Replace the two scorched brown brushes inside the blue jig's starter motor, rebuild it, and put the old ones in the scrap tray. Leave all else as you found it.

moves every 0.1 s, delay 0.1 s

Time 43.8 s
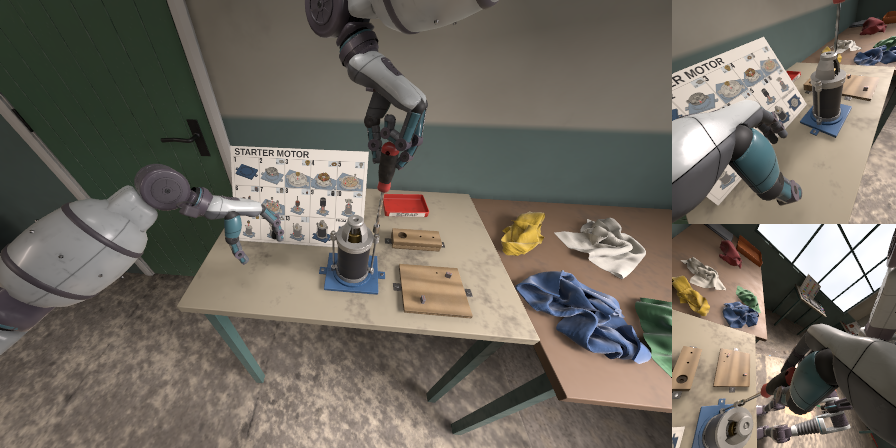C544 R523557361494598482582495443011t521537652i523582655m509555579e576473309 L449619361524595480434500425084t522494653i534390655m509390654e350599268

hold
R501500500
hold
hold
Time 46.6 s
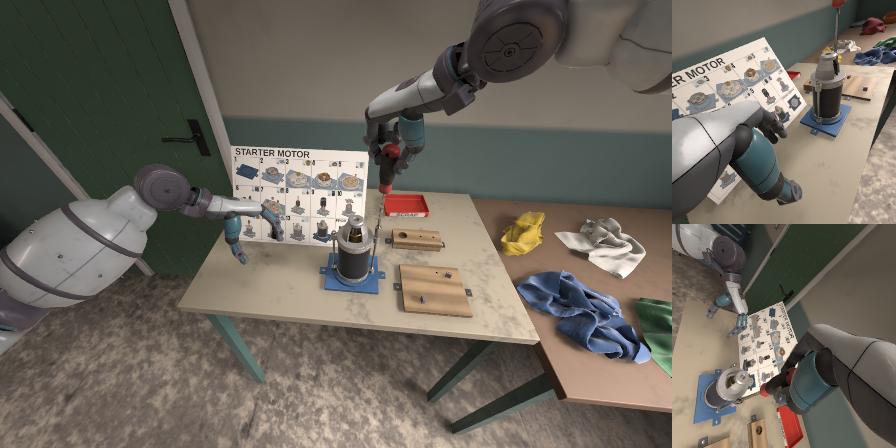C544 R523558359507598519422493562011t522537652i523582655m509555579e639492277 L449619361524595480434501424084t522494653i534390655m509390654e350599268

R502503500499466501500
R501503500499465500500
R501503500499464500500e495528519
R501503500498462500500
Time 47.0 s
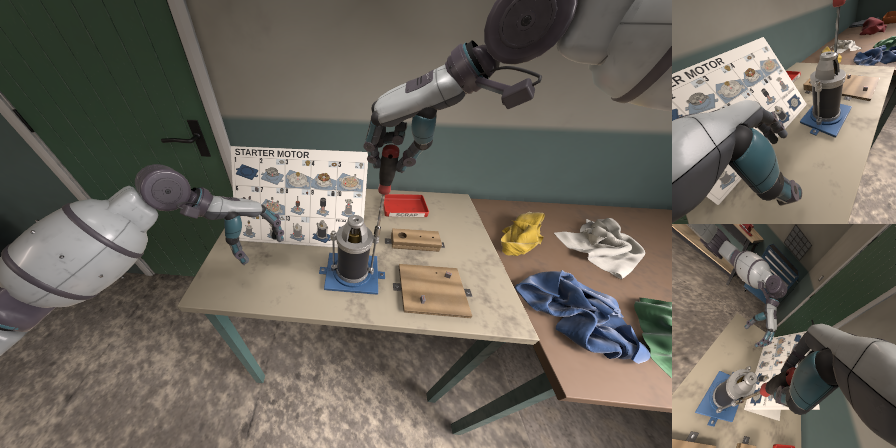C544 R524558359496598520401493513011t522537652i523582655m509555579e642510282 L449619361523595480434500425084t522494653i534390655m509390654e350599268

R501503500498458500500
R501502501499453500500e474523537
R501502501499462500500
R499502501499480499500
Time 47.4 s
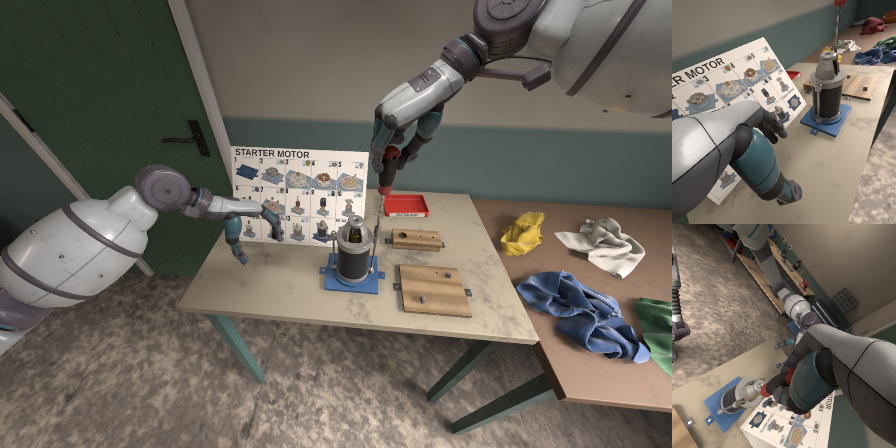C544 R524557358486598515407493463011t522537652i523582655m509555579e637518291 L449619361523595480434500425084t522494653i534390655m509390654e350598268

R499497500
R500490499
R501487499500513500500e507489490
R499491500500533500500e519481474
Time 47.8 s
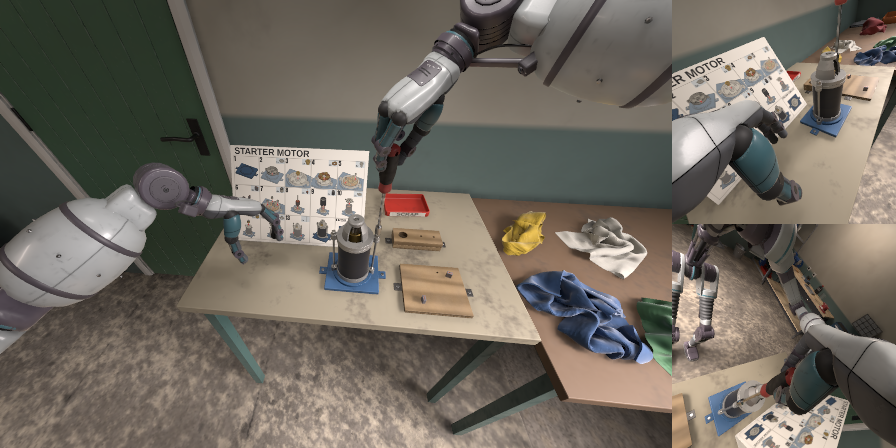C544 R524554358485598512415493448011t522537652i523582655m509555579e634517294 L449618360524595480434500425084t522494653i534390655m509390654e350598267

R499496500500545500500e525475464
R499497499501544500500
R499500499501540501500
R498500501501538501500e508471476
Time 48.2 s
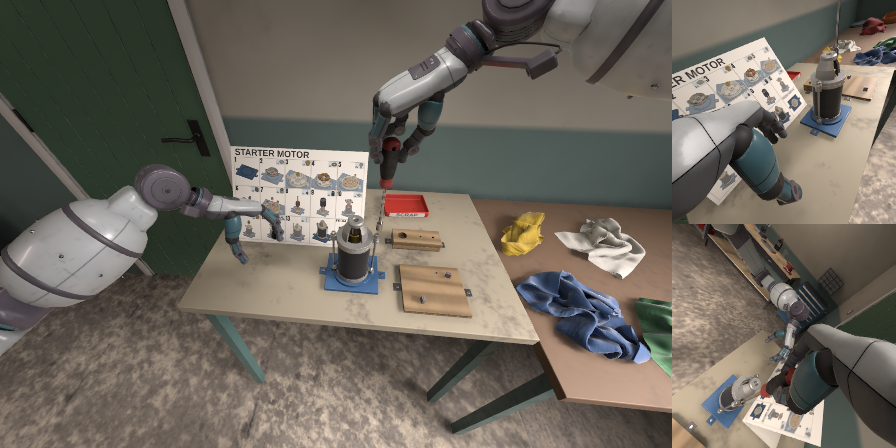C544 R524554359493598517400494496011t522537652i523582655m509555579e640510285 L449619361524595480434500425084t522494653i534390655m509390654e350599268

R498500501501536501500
R498499501502534500500
R498500500502533500500
R498499500501534500500e491479499
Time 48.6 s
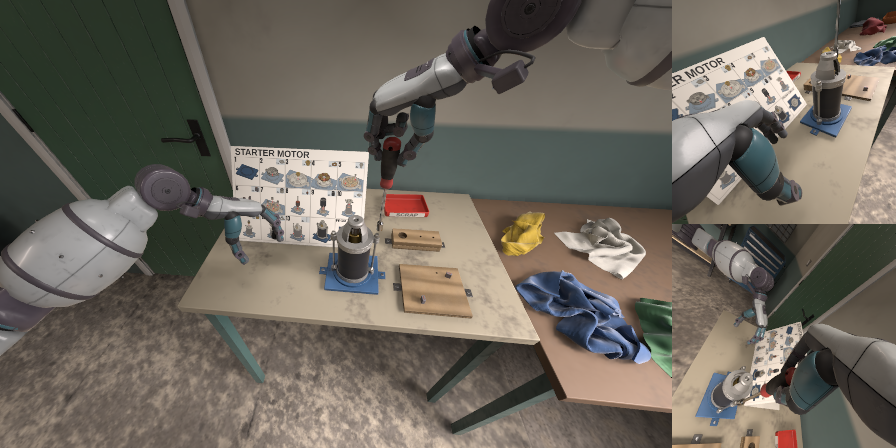C544 R524554359503598518414494550011t522537652i523582655m509555579e640495277 L449619361524595480434500425084t522494653i533390655m509390654e350599267

R498500501501535500500e491498511
R498500502501536500500e491513521
R499501503501538500500e482511528
R498500502501543499500
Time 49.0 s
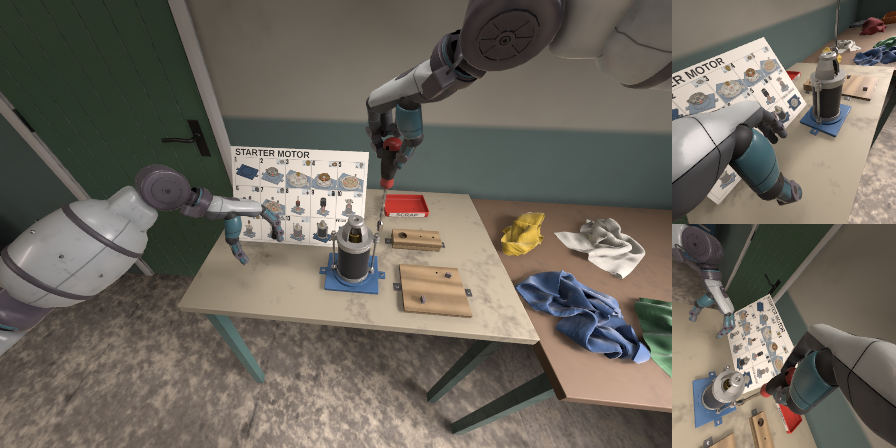C544 R524554359511598514448494585011t522537652i523582655m509555579e636497284 L449619361523595480434500425084t522494653i533390655m509390654e350599268

R497500502501548499500
R496500502501553498500e446468534
R497501503501558498500e436468536
R498500503501560498500e431472535
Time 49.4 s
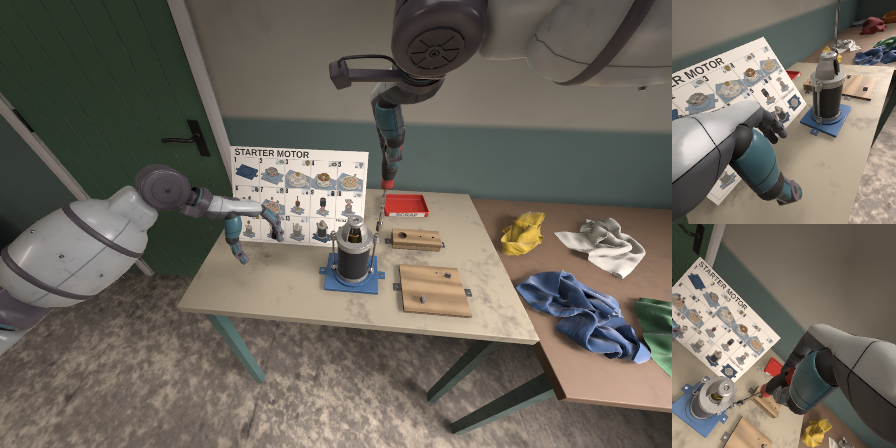C544 R523555360516599505504494600011t522537652i523582655m509555579e623490293 L449619361523595480434500425084t522494653i534390655m509390654e350599268

R499501503500561498500e429469527
R500500503500561497500e426461516
R501500502500562497500e427460508
R500499501500562498500e439476509
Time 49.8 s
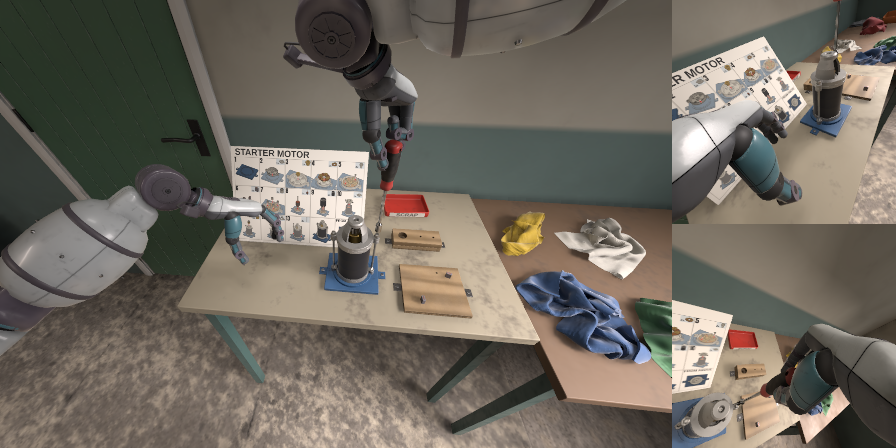C544 R523556360514598488584495555011t522537652i523582655m509555579e589473304 L449619361523595480434500425084t522494653i533390655m509390654e350599267

R500499501500561498500
R502501502500561499500e473509515
R503503502499561499500
R502500501499546499500
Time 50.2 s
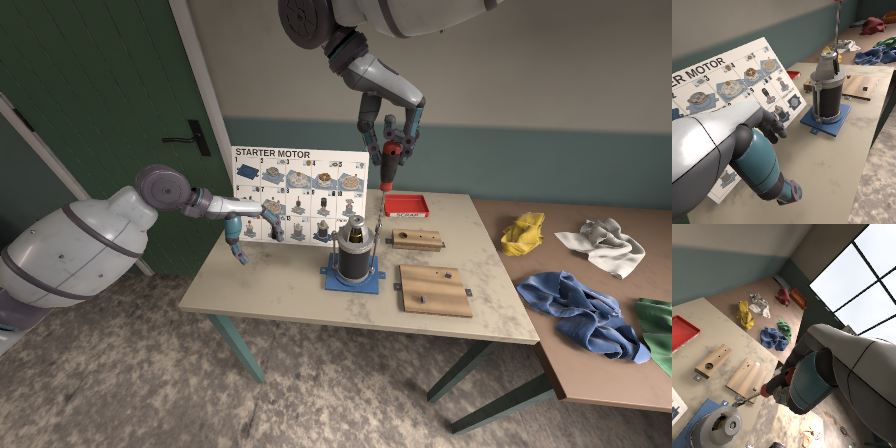C544 R523556360501598482596494472011t522537652i523582655m509555579e577474309 L449619361524595480434500425084t522494653i533390655m509390654e350599267

R501500500499523499500
R500499499
hold
hold
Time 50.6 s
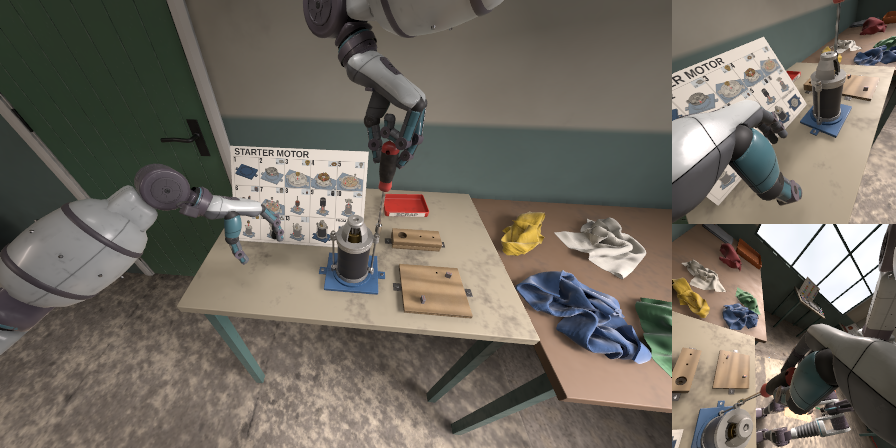C544 R523556361496598481583493444011t522537652i523582655m509555579e577476310 L449619361523595480434500425084t522494653i533390655m509390654e350598267

hold
hold
hold
R499502500500500501500
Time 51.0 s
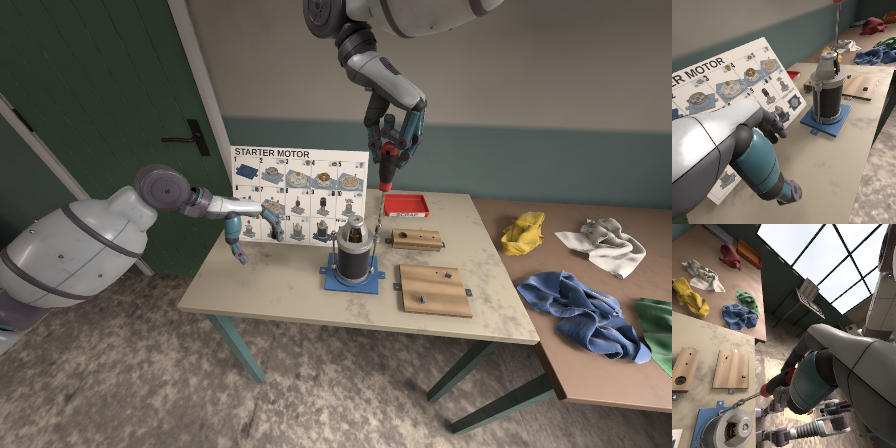C544 R523556361496598481583493444011t522537652i523582655m509555579e577476310 L449619361524595480434500425084t522494653i533390655m509390654e350599267

R499505500
R500508501
R500508501500496500500
R500506500500477500500e498496498
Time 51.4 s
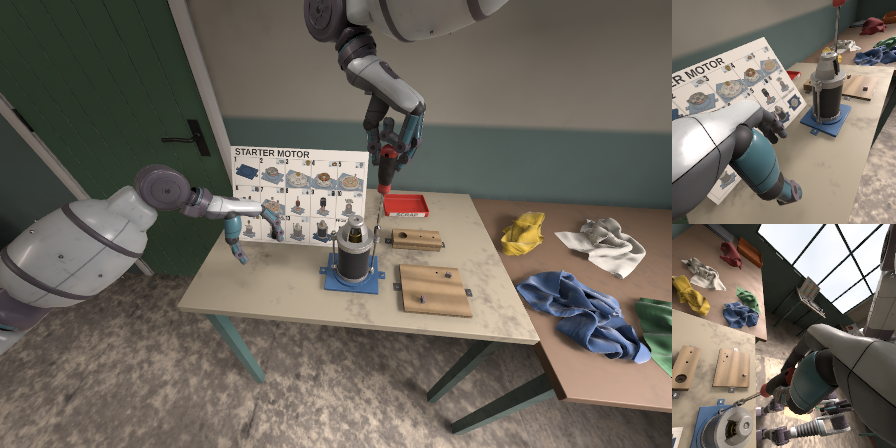C544 R523558361495598481583493444011t522537652i523582655m509555579e577477311 L449619361524595480434500425084t522494653i534390655m509390654e350599267

R499506499499455500500e501491494
R498505499499442500500e509489490
R498505499500438500500e520489486
R500505498500438500500e530489482
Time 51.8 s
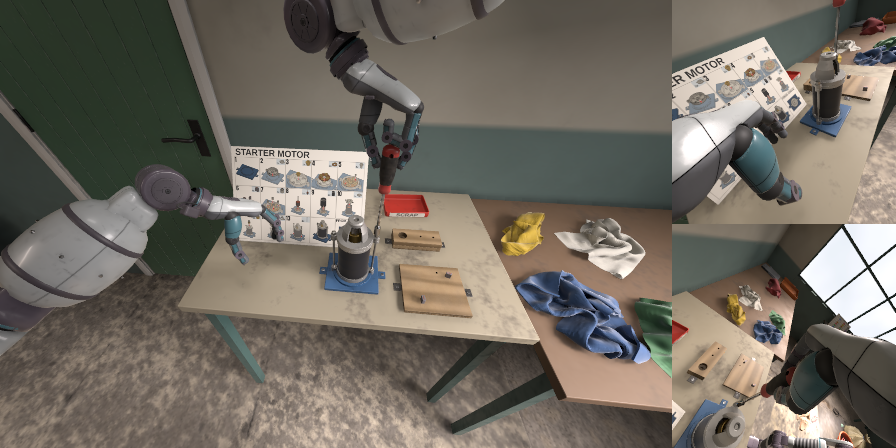C544 R523558361505598480599494492011t521537652i523582655m509555579e578474309 L449619361524595480434500425084t522494653i534390655m509390654e351599268

R501504498500438500500e540492479
R502504497500439500500e550498476
R502504497501439501500e560505472
R502504497501438501500e567515470
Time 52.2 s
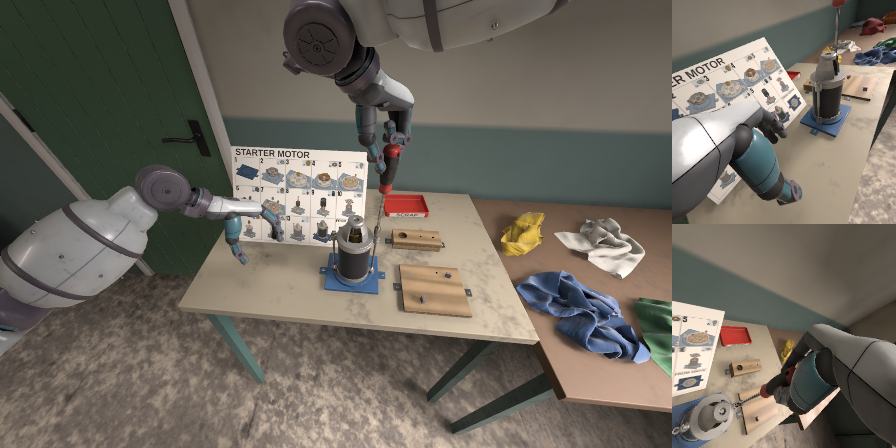C544 R523558361518598491571494570011t521537652i523582655m509555579e593470301 L449619361524595480434501425084t522494653i533390655m509390654e350599268

R502503497500439501500e571523468
R503503497500442500500
R503503498500446501500e563535469
R503503498500452501500
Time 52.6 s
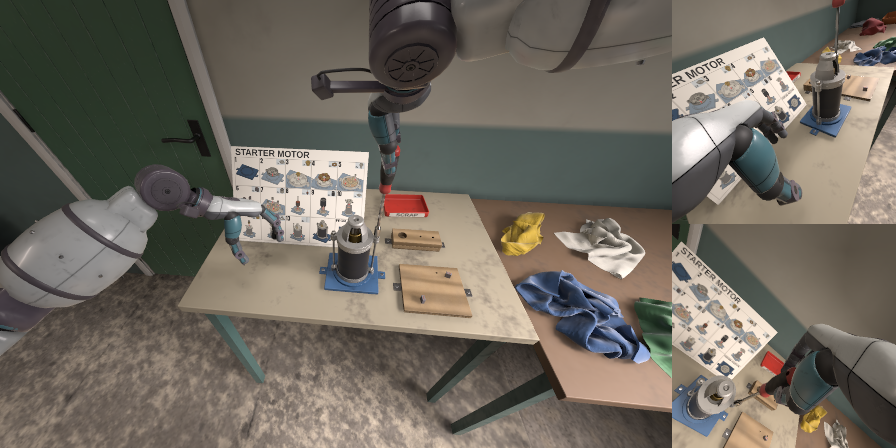C544 R523558360518598508485494599011t521537652i523582655m509555579e624481286 L449619361524595480434501424084t522494653i533390655m509390654e350599268

R503503499500458502500e541530476
R502503499500462502500
R502503499500464501500
R502503500500465501500
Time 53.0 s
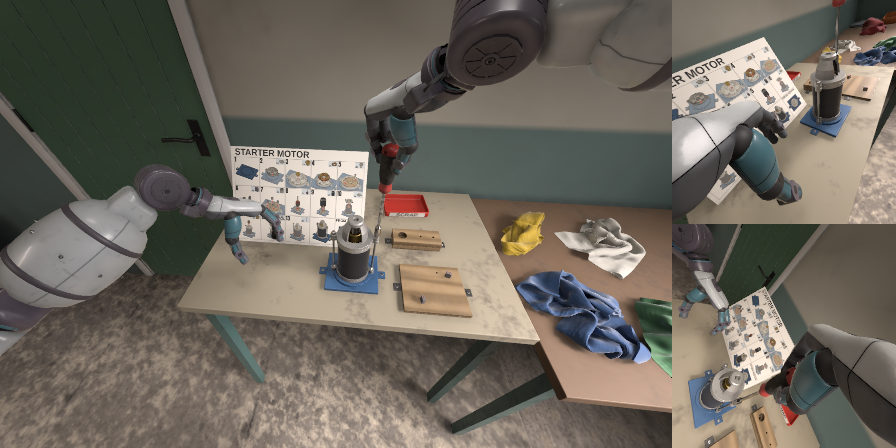C544 R523557359511598516438494579011t522537652i523582655m509555579e636489279 L449619361524595480434500424084t522494653i534390655m509390654e350599268

R502503500499466501500e517539502
R503503501499466501500
R503503500499466501500
R502503500499465500500
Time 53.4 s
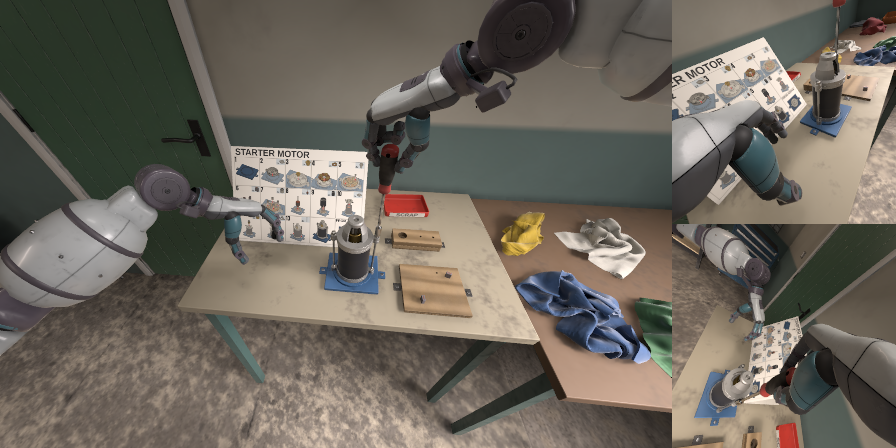C544 R523557359502598520409493541011t522537652i523582655m509555579e642503279 L449619361524595480434500425084t522494653i533390655m509390654e350599268

R501503500499464500500
R501503501499462500500e489526524
R502503501499457500500
R502502501499453500500e474519535
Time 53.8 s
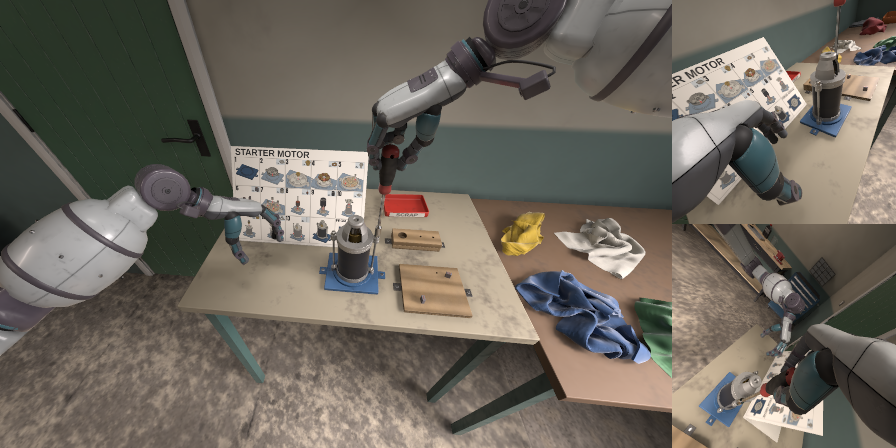C544 R524557359492598519401493493011t522537652i523582655m509555579e641515285 L449619361523595480434500425084t522494653i534390655m509390654e350599268

R501502501499463500500
R499502501499482499500
R499496499
R501489499
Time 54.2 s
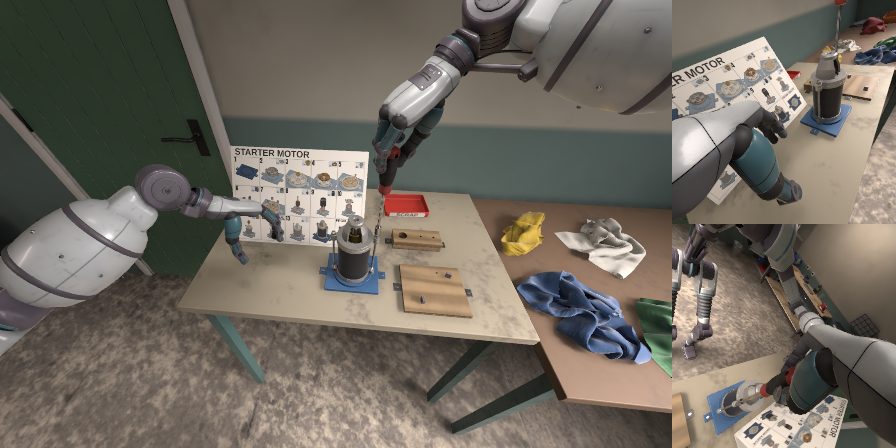C544 R524557358484598513415493448011t522537652i523582655m509555579e634520295 L449619361523595480434500425084t522494653i534390655m509390654e350599267

R500487500500515500500e508489489
R499492501500535500500e520482474
R499497499500546500500e525478465
R499498498501544500500
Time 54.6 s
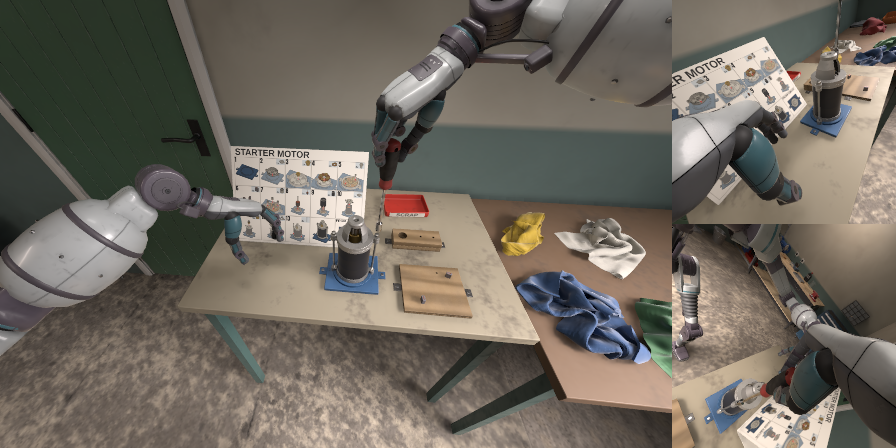C544 R524554359488598515406494467011t522537652i523582655m509555579e637516291 L449619361524595480434500425084t522494653i533390655m509390654e350599267

R498499499501540501500e513473473
R497499501501537501500
R498500501501536501500
R499501501501535500500e497467486
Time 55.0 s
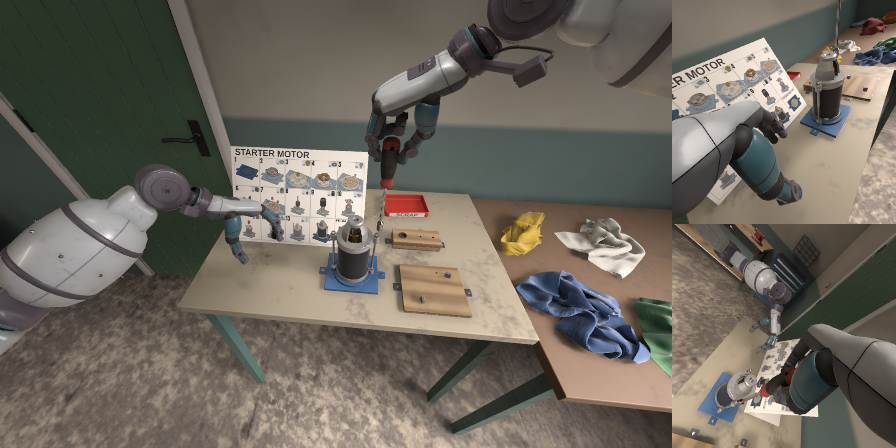C544 R524554359500598518405494530011t522537652i523582655m509555579e642503279 L449619361524595480434500425084t522494653i534390655m509390654e350599268

R499499500502534500500
R498499500502534500500e489478500
R497500501501535500500e489498513
R497501502501537500500e487511524
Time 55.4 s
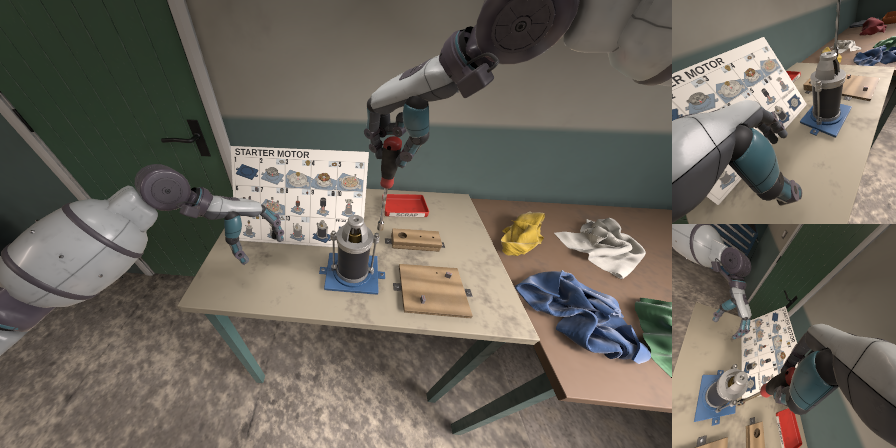C544 R524554359508598517430494571011t522537652i523582655m509555579e638494279 L449619361524595480434500425084t522494653i534390655m509390654e350599268

R499501503501539500500e480507528
R498501503501544499500
R498500502501549499500e454474532
R496498502501554498500
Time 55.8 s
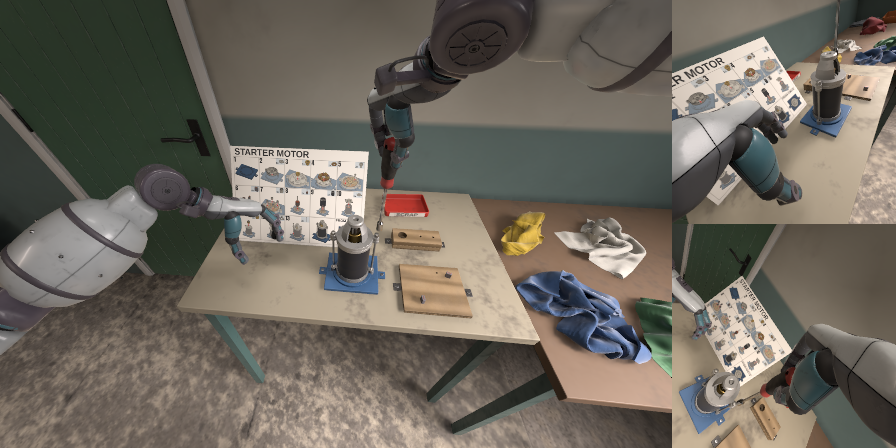C544 R523555360515598509480494598011t522537652i523582655m509555579e626492290 L449619361523595480434500425084t522494653i534390655m509390654e350598267

R497500503501558498500e434469536
R498502503501559498500e431468531
R499500503500558498500e430462521
R500500502500557498500e429461513
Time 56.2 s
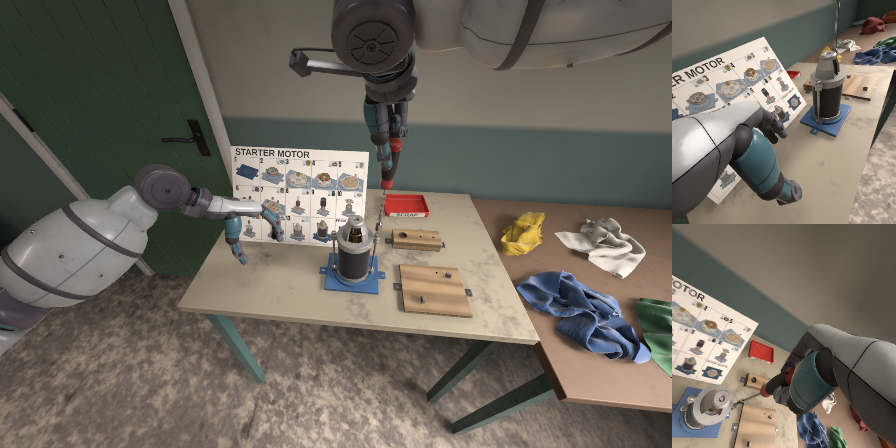C544 R523555360517598495556495583011t522537652i523582655m509555579e602480302 L449619361523595480434500425084t522494653i533390655m509390654e350599267

R501499502500559497500e433467510
R501500501500561498500e439476508
R501499502500562498500e453490510
R502501502500561499500
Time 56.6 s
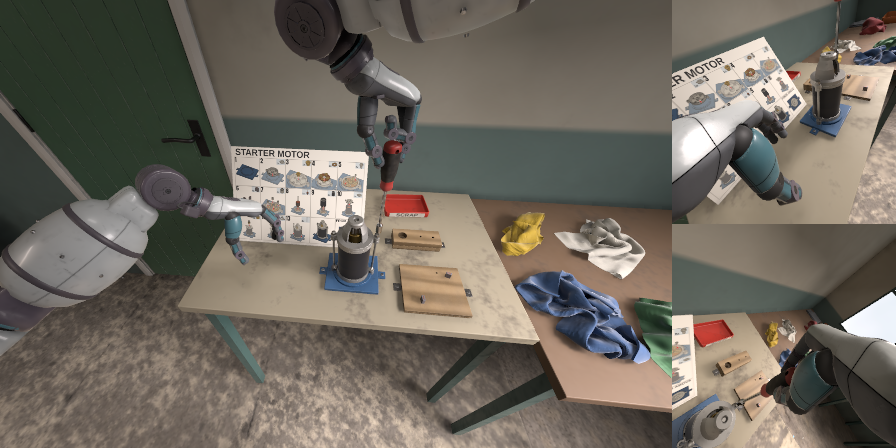C544 R523556361508598483599494514011t522537652i523582655m509555579e579471306 L449619361523595480434500425084t522494653i533390655m509390654e351599268

R503502502499561499500e485513513
R503501502499546500500
R501500500499523499500
hold
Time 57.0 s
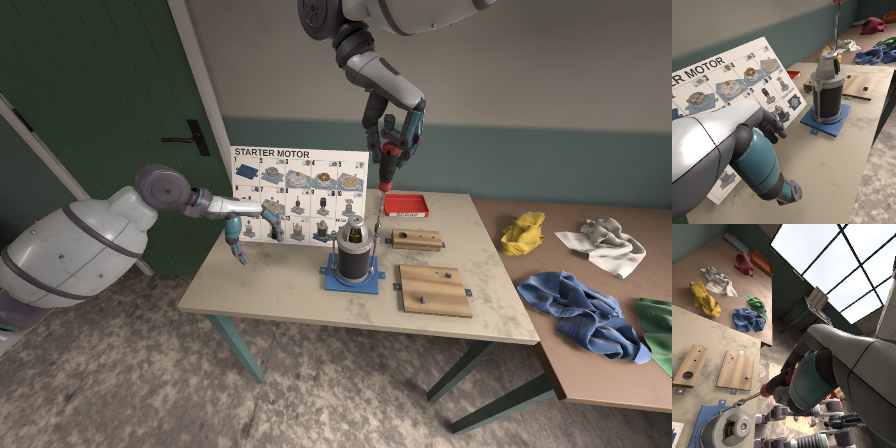C544 R523556361495598482584494446011t522537652i523582655m509555579e575474309 L449619361523595480434500425084t522494653i533390655m509390654e350598267

hold
hold
hold
R501500501
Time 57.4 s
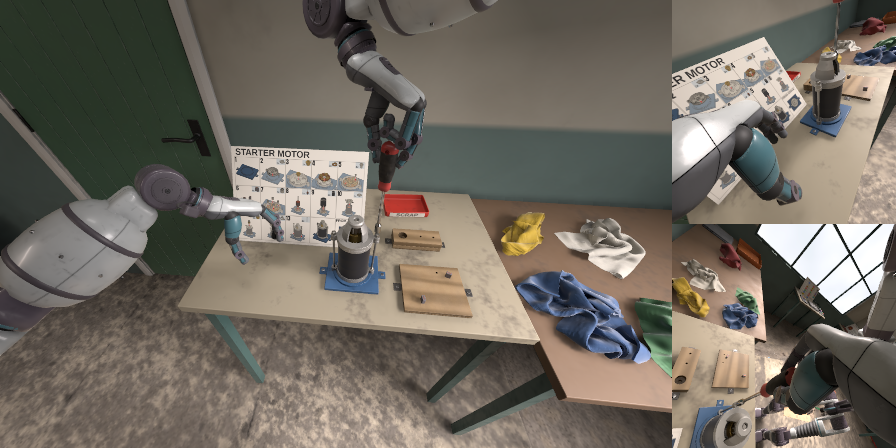C544 R523556361496598481583493444011t522537652i523582655m509555579e576474310 L449619361524595480434500425084t522494653i533390655m509390654e350599268

hold
hold
R500501500
R500504501499500501500
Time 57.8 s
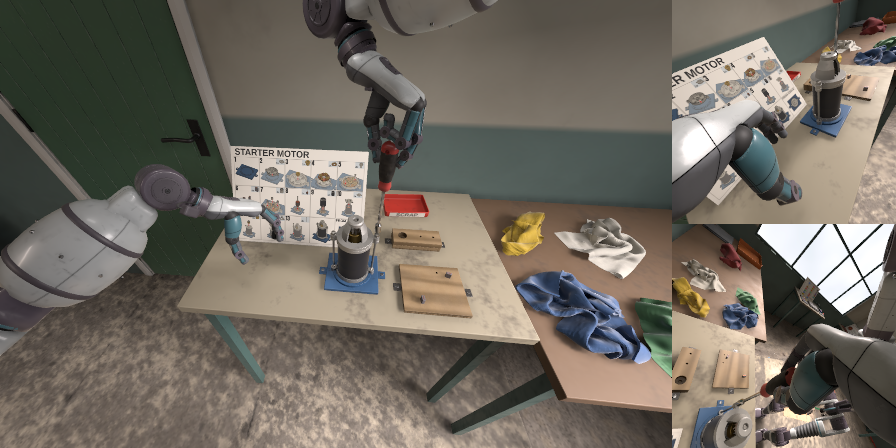C544 R523556361496598481583493444011t522537652i523582655m509555579e575474310 L449619361524595480434500425084t522494653i533390655m509390654e350599267

R500508501
R500509501
R500507500500486500500
R499506499500463500500e500494496
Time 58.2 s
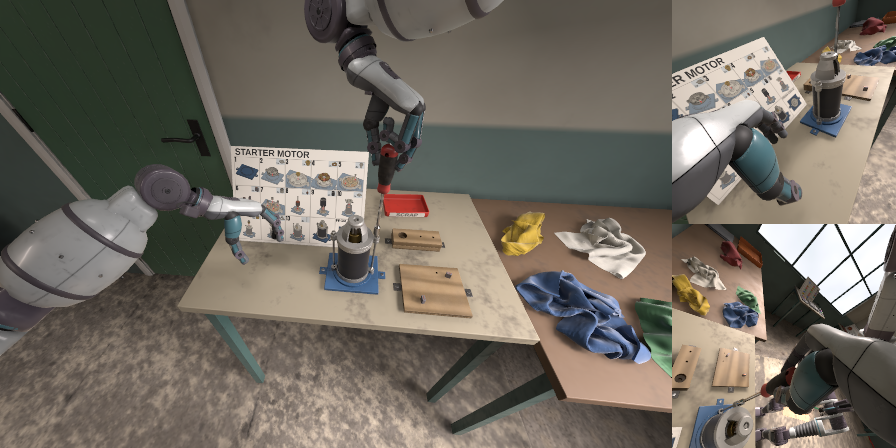C544 R523558361495598480583493445011t522537652i523582655m509555579e576475310 L449619361524595480434500425084t522494653i533390655m509390654e350599268

R498506499500445500500e504488491
R498505498500439500500e514486486
R499505498500438500500e526488483
R500504498500438500500e536491480
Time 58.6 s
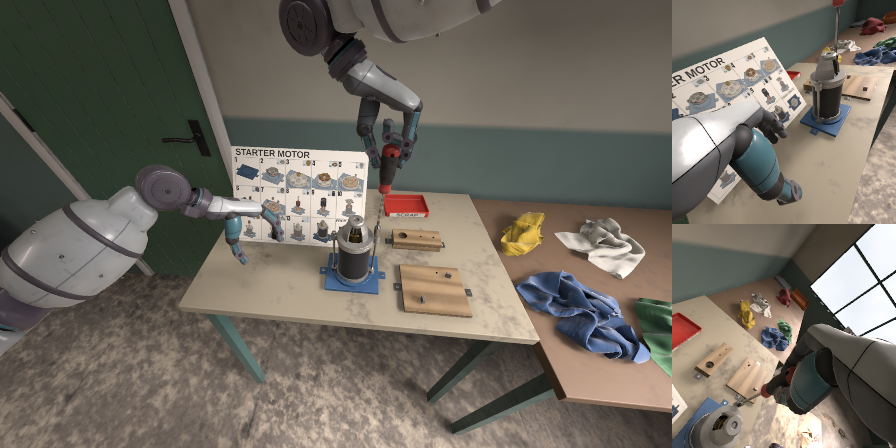C544 R523558361507598481600494505011t521537652i523582655m509555579e578471307 L449619361524595480434500425084t522494653i533390655m509390654e351599268

R501504498501439500500e546495477
R502504497501439500500e556501474
R502504496501438500500e565509471
R502503496500438500500e572519469
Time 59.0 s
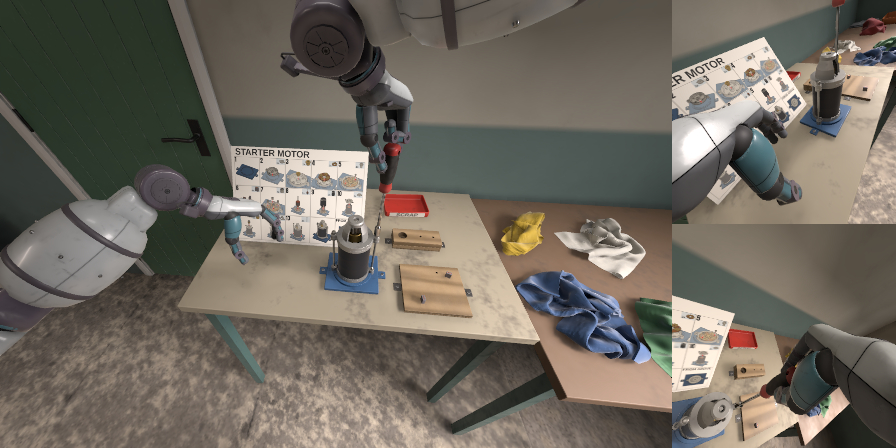C544 R523558361520598495552494585011t521538652i523582655m509555579e602470295 L449619361524595480434501424084t522494653i533390655m509390654e350599268

R503503496500441501500e572529468
R503503497500445501500e567533468
R503503498500449501500
R502503498500456501500e546532476
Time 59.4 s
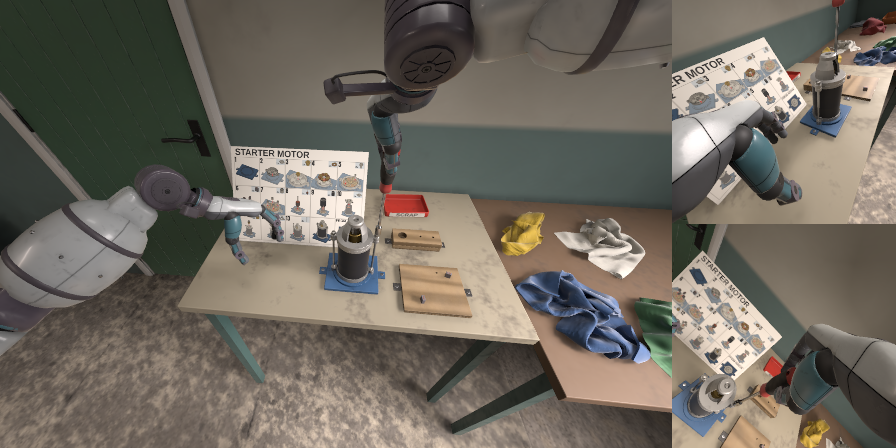C544 R523558360517598511475494597011t521537652i523582655m509555579e626481283 L449619361524595480434500424084t522494653i533390655m509390654e350599268

R502503499500462502500
R502503499500464502500
R503503499499465501500e522525490
R503503500499467501500e518533498
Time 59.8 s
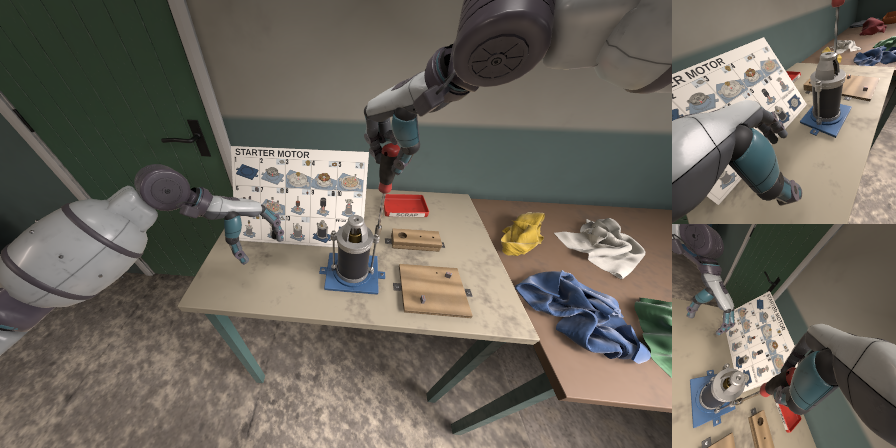C544 R523557359508598519429493570011t522537652i523582655m509555579e639492277 L449619361524595480434500424084t522494653i534390655m509390654e350599268

R501503500499467501500e515542506
R502503500499467500500
R502503500499466500500
R501503500499465500500
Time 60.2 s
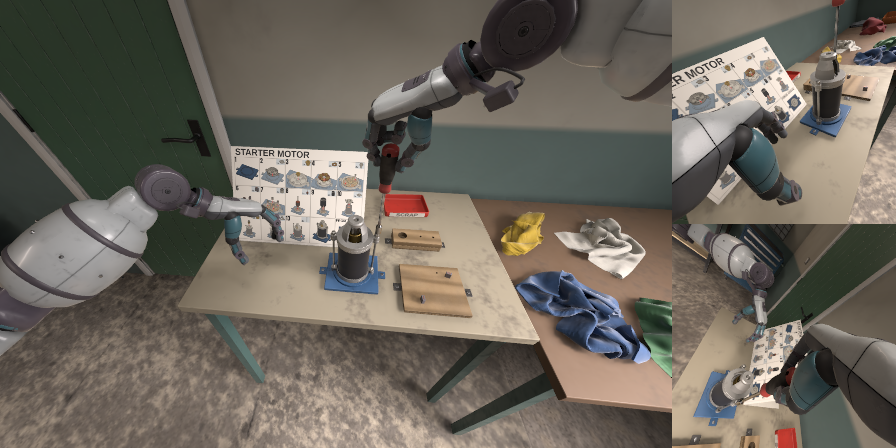C544 R524557359501598520407493537011t522537652i523582655m509555579e642503279 L449619361524595480434500425084t522494653i533390655m509390654e350599268

R501503500498464500500e494528520
R502503500498460500500
R502502500498455500500e478522533
R501502500499455500500
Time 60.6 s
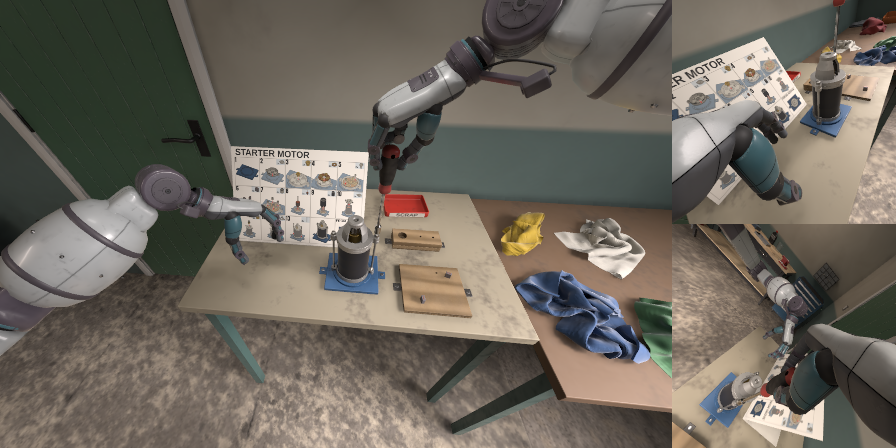C544 R524557359491598518401493487011t522537652i523582655m509555579e641515286 L449619361523595480434500425084t522494653i534390655m509390654e350599268

R500502501499470500500
R499500500
R500493499e495495504
R500487499500504499500e500488497
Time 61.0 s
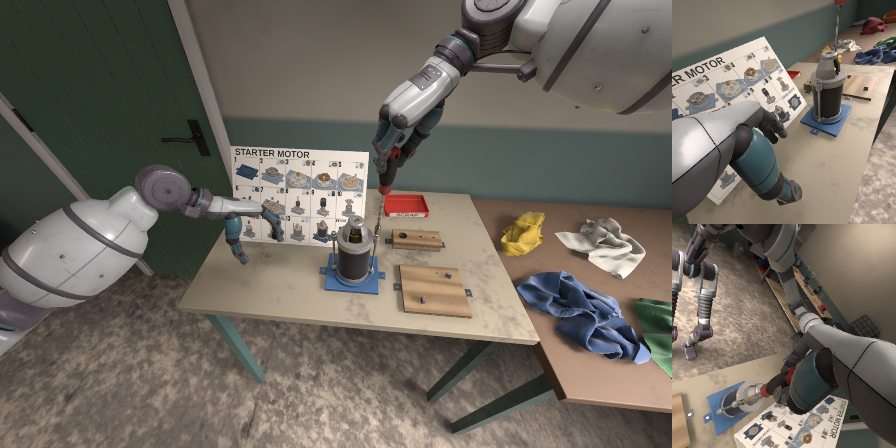C544 R524557359484598512415492448011t522537652i523582655m509555579e634520295 L449620361523595480434500425084t522494653i533390655m509390654e351599267

R499488500500523499500e513484483
R498493500500541499500e523480469
R499500499500546500500e524478465
R499496499502542501500
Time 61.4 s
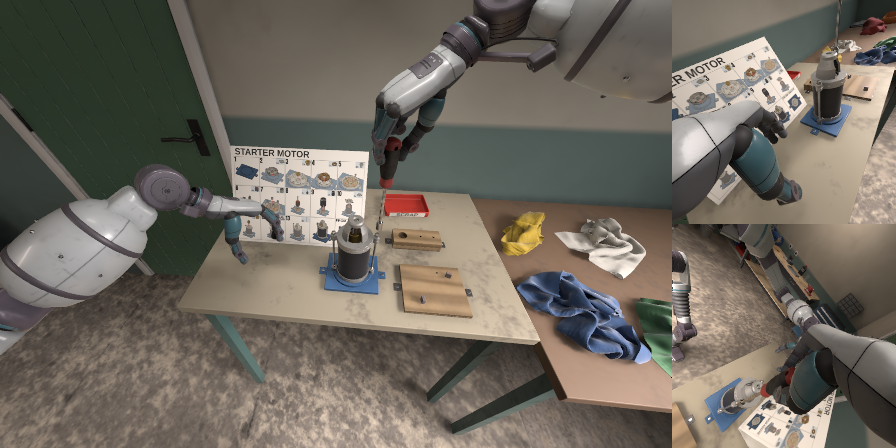C544 R524554359491598516402494482011t522537652i523582655m509555579e640511286 L449619361524595480434500425084t522494653i533390655m509390654e350598267

R499501499501538501500
R497500500501537501500e505470479
R498500501501535501500
R498500501502534500500e493464488
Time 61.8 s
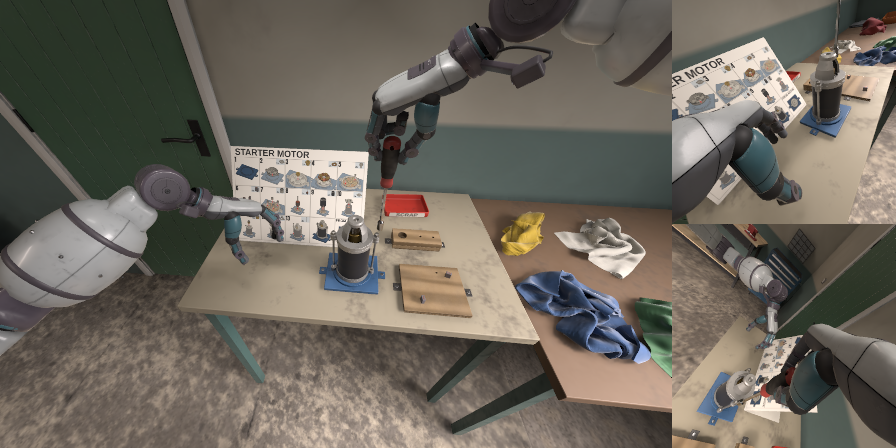C544 R524554359500598519407494535011t522537652i523582655m509555579e642500278 L449619361524595480434500425084t522494653i534390655m509390654e350599267

R498501500501534500500e491474496
R498499500501535500500e491492507
R498501501501536500500e490510519
R498502503501537499500e485515528
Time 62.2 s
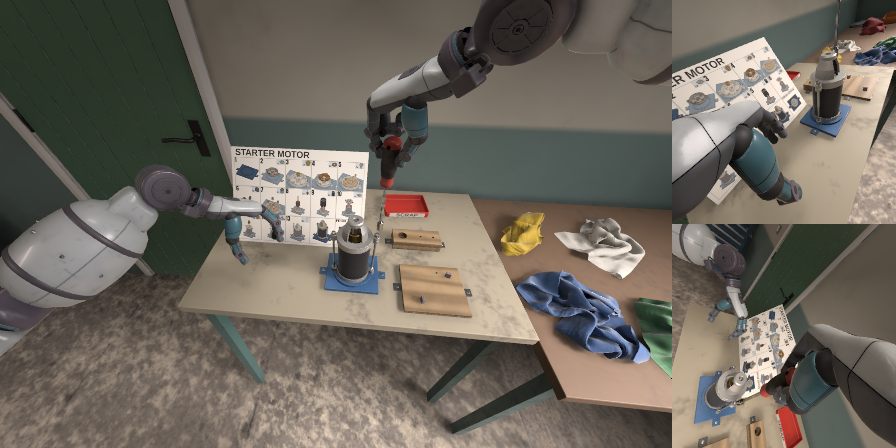C544 R523554359509598516433494574011t522537652i523582655m509555579e638496280 L449619361524595480434500425084t522494653i533390655m509390654e350599268

R498501503501541499500
R497499503501546499500
R496499502501551499500e450470533
R496500502501556498500e438469537
